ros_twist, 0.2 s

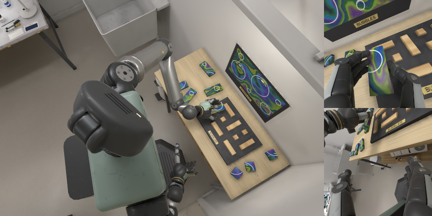R 240 -18 104, 44 72 -53, 33 -68 -65, 126, tips 0 -75 145, 23 74 147, 0 74 147, -23 74 147. L 499 187 96, 76 9 -65, -13 -95 -28, 39, tips 0 31 145, 23 -26 146, 0 -26 146, -23 -30 147. Base. Camera 184 -127 1221, 1 34 -94, 96 -27 -9

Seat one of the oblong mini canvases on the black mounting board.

right_twist: {linear: {x: 0.000, y: 0.000, z: 0.000}, angular: {x: 0.00, y: 0.00, z: 0.00}}
right_gripper: {position: 0.126}
right_thumb: {thumb_x: 0.000, thumb_y: 0.000, thumb_z: 0.000}
right_index: {index_x: 0.000, index_y: 0.000, index_z: 0.000}
right_middle: {middle_x: 0.000, middle_y: 0.000, middle_z: 0.000}
right_ring: {ring_x: 0.000, ring_y: 0.000, ring_z: 0.000}
left_twist: {linear: {x: 0.003, y: -0.113, z: -0.003}, angular: {x: -0.03, y: 0.00, z: -0.72}}
left_gripper: {position: 0.019}
left_thumb: {thumb_x: 0.000, thumb_y: -0.035, thumb_z: -0.011}
left_index: {index_x: 0.000, index_y: 0.020, index_z: -0.005}
left_middle: {middle_x: 0.000, middle_y: 0.020, middle_z: -0.005}
left_ring: {ring_x: 0.000, ring_y: 0.025, ring_z: -0.007}
cmd_vel: {linear: {x: 0.000, y: 0.000}, angular: {z: 0.00}}
